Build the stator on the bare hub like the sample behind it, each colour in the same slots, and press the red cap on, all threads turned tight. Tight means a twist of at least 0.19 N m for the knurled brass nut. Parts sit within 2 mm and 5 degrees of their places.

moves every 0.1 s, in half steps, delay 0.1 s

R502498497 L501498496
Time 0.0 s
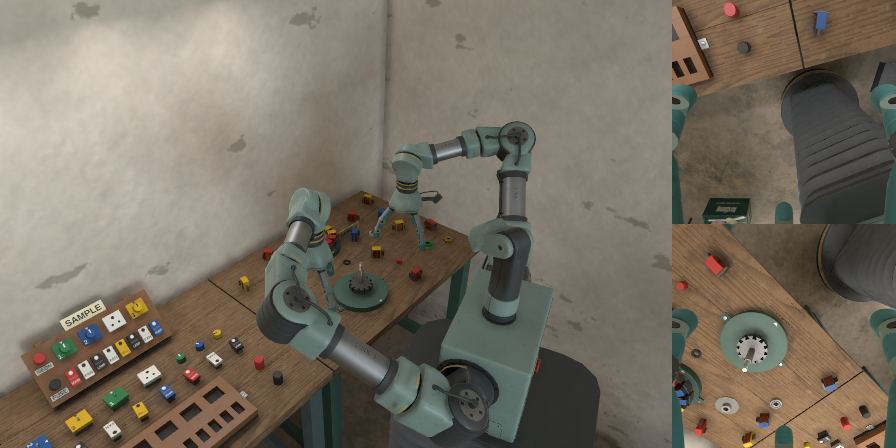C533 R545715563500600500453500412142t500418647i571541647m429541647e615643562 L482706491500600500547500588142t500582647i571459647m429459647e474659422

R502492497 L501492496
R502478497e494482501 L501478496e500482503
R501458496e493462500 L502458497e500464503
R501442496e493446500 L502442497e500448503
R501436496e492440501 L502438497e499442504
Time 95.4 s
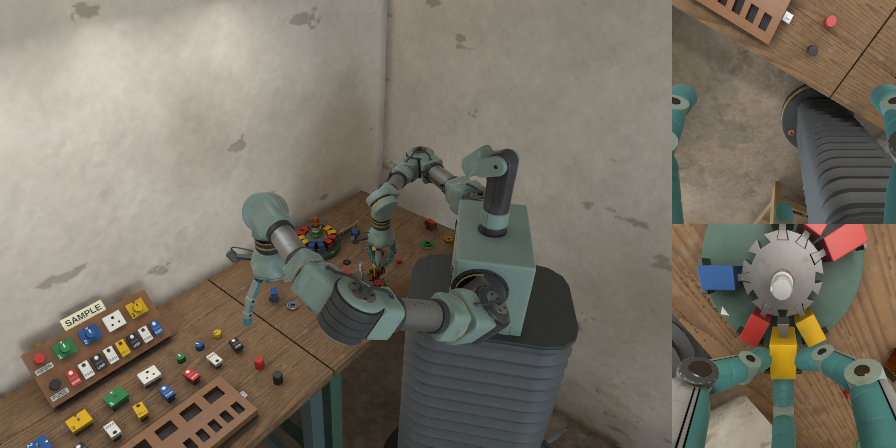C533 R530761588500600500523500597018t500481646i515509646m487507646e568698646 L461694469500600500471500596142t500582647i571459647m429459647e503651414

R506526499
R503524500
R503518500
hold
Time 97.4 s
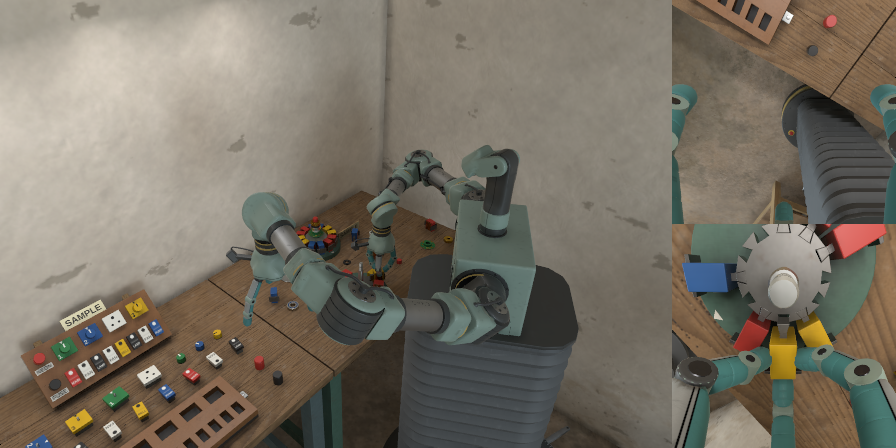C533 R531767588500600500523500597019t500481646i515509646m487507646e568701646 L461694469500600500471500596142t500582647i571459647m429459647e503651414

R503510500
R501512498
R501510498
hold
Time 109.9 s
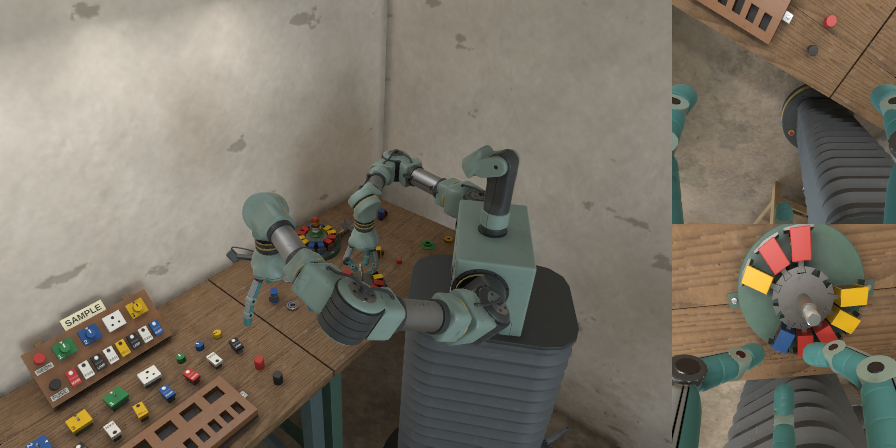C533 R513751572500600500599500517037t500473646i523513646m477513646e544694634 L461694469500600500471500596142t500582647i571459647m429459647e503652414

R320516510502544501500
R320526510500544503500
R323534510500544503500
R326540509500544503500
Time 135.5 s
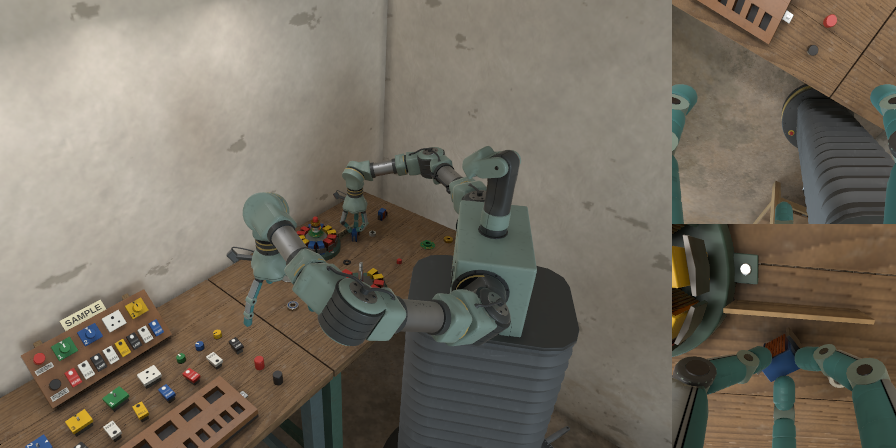C533 R512777664500600499593500537019t500480646i516510647m489507642e579701649 L462694469500600501471500596142t500582647i571459647m429459647e503652414

Rt500499500i500500499m497501504
hold
Ri501500500m497501505
hold
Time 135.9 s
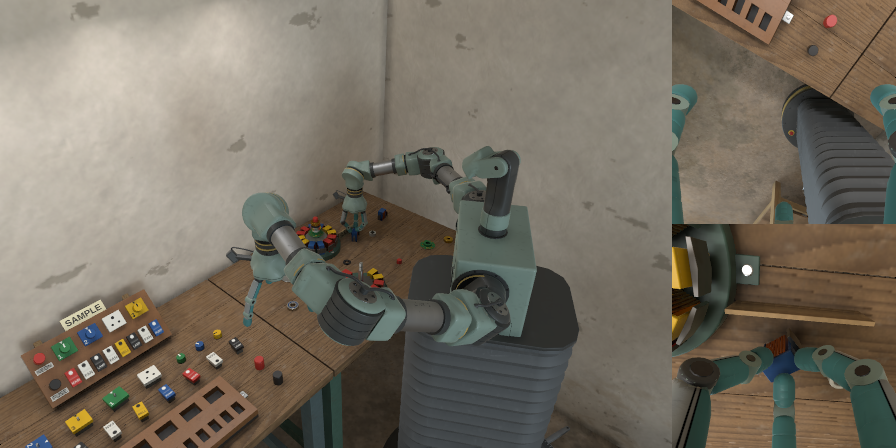C533 R512777664500600499593500537017t500480647i516510646m491506642e579701649 L461694469500600500471500596142t500582647i571459647m429459647e503652414

Rm497502505
Rt500501500m490506505
R504502501m487507505
R504496501t500497500i503502500m482510506
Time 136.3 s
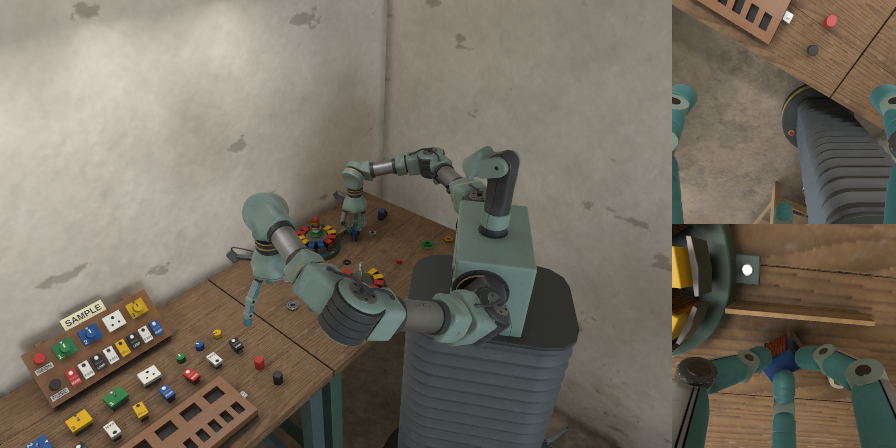C533 R512776664500600499593500537016t500480647i517510647m493504642e579701649 L461694469500600500471500596142t500582647i571459647m429459647e503652414

R504488501t500493500i507504500m476514506
R504482501503498500500m475514506
R504480501m478512504
R503478502m490505501
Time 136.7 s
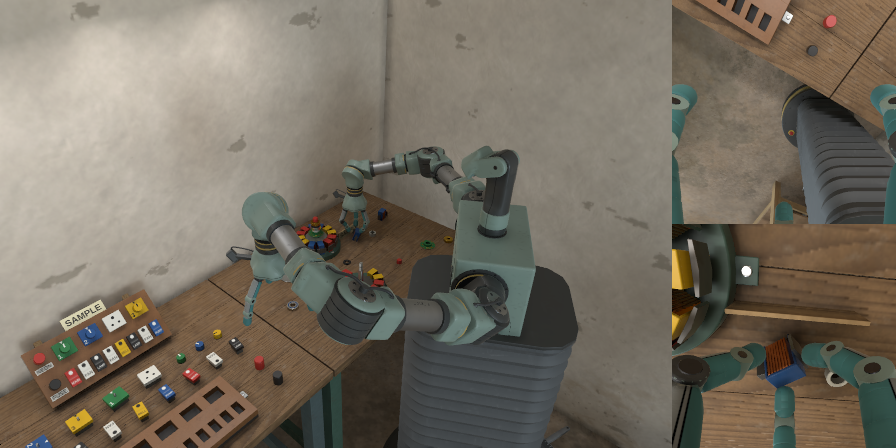C533 R512775664500600500593500538041t500474647i522513647m471517648e579700649 L461694469500600500471500596142t500582647i571459647m429459647e503652414

Rm505497499
R501486498m510494499
Rm509494499
Rm505497499
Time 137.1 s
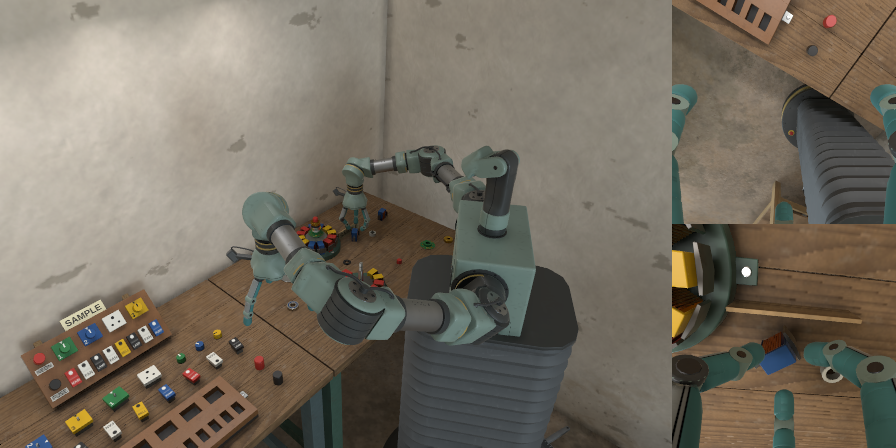C533 R512773665500600501592500538041t500473647i523514647m473516647e580699650 L461694469500600500471500596142t500582647i571459647m429459647e503652414

hold
hold
R502504497500496500500t500502499i497498499m503499499
R502510494t500506498i493495497m507496497
R502520494t500502499i498498499m502499499
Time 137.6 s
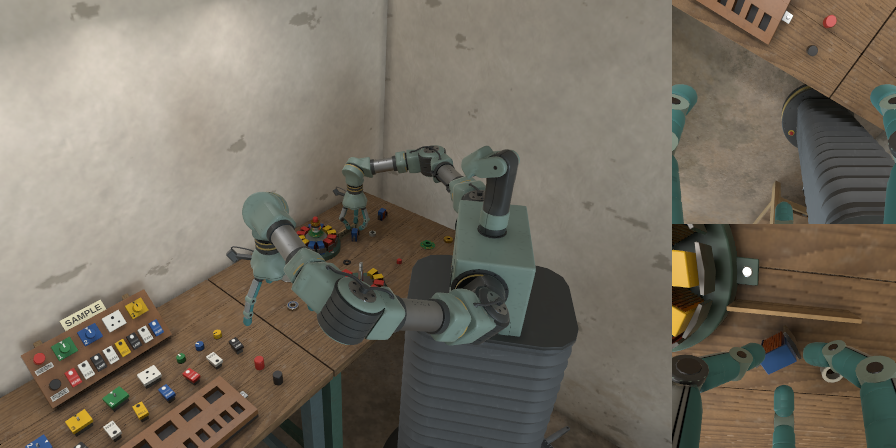C533 R512773665500600501592500539035t500475646i522513646m477513646e580699650 L461694469500600500471500596142t500582647i571459647m429459647e503652414

R501524496500498500500t500504499i494497498m505497498
R501522496t500499501i500500501m499500501
R502518497t500503499i495498498m504497499
Rt500498501i504502502m498501502
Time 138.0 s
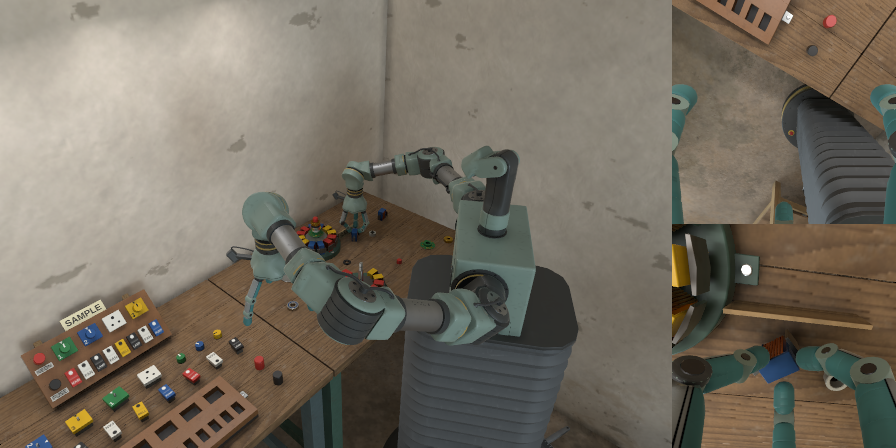C533 R512777664500600500592500540027t500478646i518510645m481511645e579700649 L461694469500600500471500596142t500582647i571459647m429459647e503652414

R501502498500502500500t500502501i499500502m500500502
R501498498500504500500i499499502m501499502
Rt500504500i496498500m504498500
R502496497500504500500t500505500i495497500m505497500
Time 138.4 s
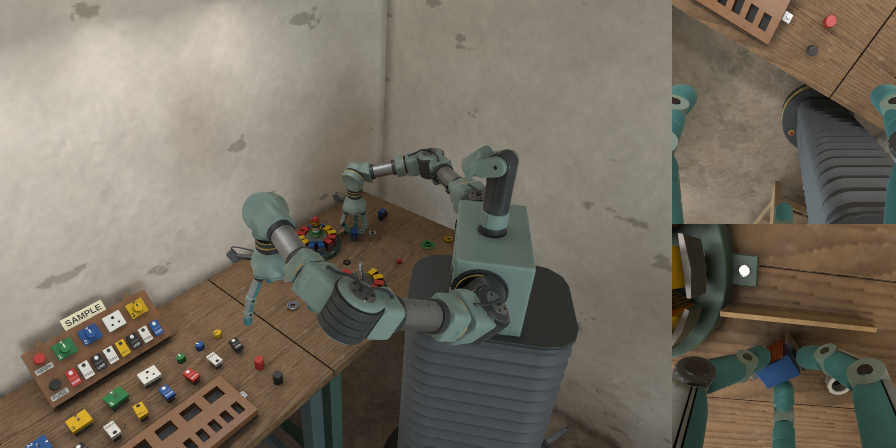C533 R512778664500600500592500539025t500479647i517510647m481510647e579701649 L461694469500600500471500596142t500582647i571459647m429459647e503652414

Rt500499500i495497500m501500500
Rt500502499i498499499m503498499
Rt500506497i493496496m508495496
Rt500509496i492495494m511493494
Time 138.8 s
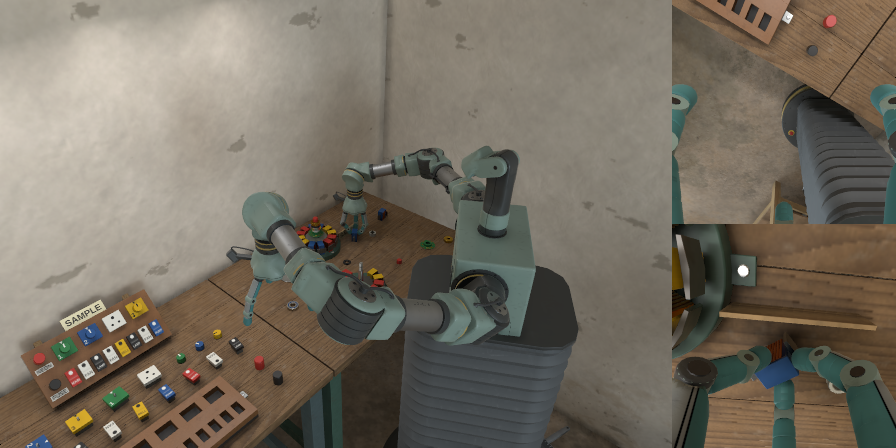C533 R512778664500600500593500538021t500480647i514508647m483510647e579701649 L461694469500600500471500596142t500582647i571459647m429459647e503652414

hold
R501496498t500508497i493496496
Rm509493495
R501494498t500508497m509492495
R501480496
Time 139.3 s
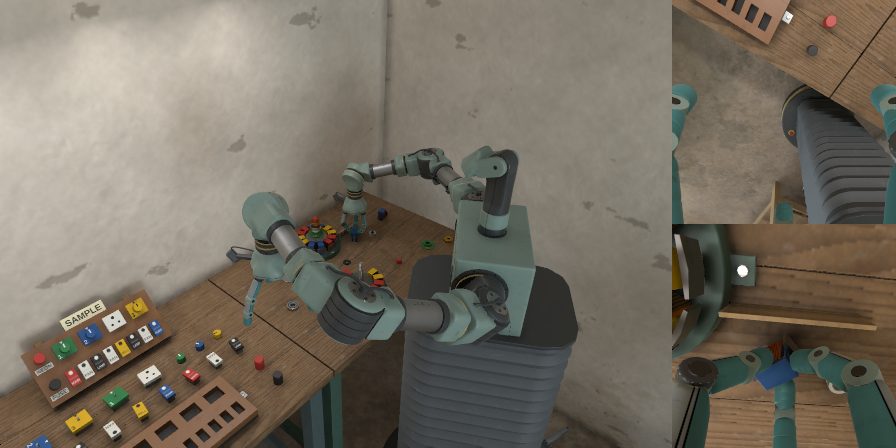C533 R512778664500600500593500538018t500481646i513507645m485510646e579701649 L461694469500600500471500596142t500582647i571459647m429459647e503652414

R501464488500498500500t500509496i493496496m509491494
R500444460500492500500m510491494
R499434424500486500500i492496496
R499432382500478500500t500510496m511490494
